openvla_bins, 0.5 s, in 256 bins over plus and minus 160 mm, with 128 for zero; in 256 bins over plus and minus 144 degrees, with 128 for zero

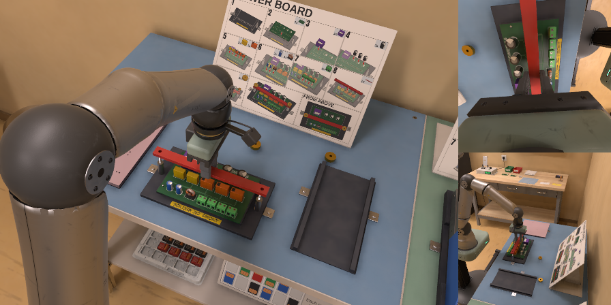R -43 32 867, -5 65 76, -38 69 -61, 21. Base. Camera 760, 6 -65 -76

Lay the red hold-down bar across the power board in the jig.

127 130 129 128 128 128 0 128 128 128
